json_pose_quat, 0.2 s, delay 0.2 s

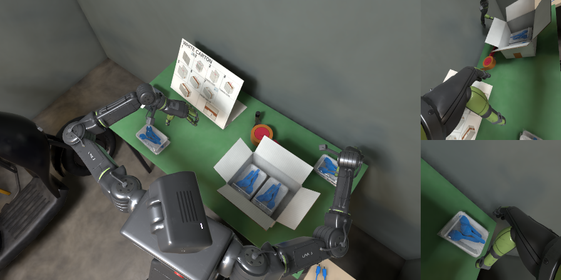R 637 -390 136, -7 -11 -99, 99 -13 -5, 96, tips 15 -20 119, 21 113 120, 4 114 121, -13 115 117, -28 112 97. L 419 282 270, 0 1 -100, -50 86 0, 96, tips 15 15 122, 21 -105 124, 4 -109 124, -13 -110 120, -28 -107 101. Base. Camera -23 -200 1311, 37 28 -89, 50 -86 -7
{"right": {"position": [0.637, -0.390, 0.136], "rotation": [0.020, 0.750, 0.658, -0.062], "gripper": 0.096, "thumb": [0.015, -0.020, 0.119], "index": [0.021, 0.113, 0.120], "middle": [0.004, 0.114, 0.121], "ring": [-0.013, 0.115, 0.117], "little": [-0.028, 0.112, 0.097]}, "left": {"position": [0.419, 0.282, 0.270], "rotation": [0.002, -0.260, 0.966, 0.002], "gripper": 0.096, "thumb": [0.015, 0.015, 0.122], "index": [0.021, -0.105, 0.124], "middle": [0.004, -0.109, 0.124], "ring": [-0.013, -0.110, 0.120], "little": [-0.028, -0.107, 0.101]}, "base": [0.000, 0.000, 0.000]}

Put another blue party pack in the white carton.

{"right": {"position": [0.641, -0.384, 0.136], "rotation": [0.019, 0.750, 0.659, -0.062], "thumb": [0.015, -0.019, 0.119]}, "left": {"position": [0.422, 0.287, 0.267], "rotation": [-0.001, -0.261, 0.965, 0.002], "index": [0.021, -0.109, 0.123], "middle": [0.004, -0.109, 0.123]}, "base": [0.000, -0.001, 0.000]}
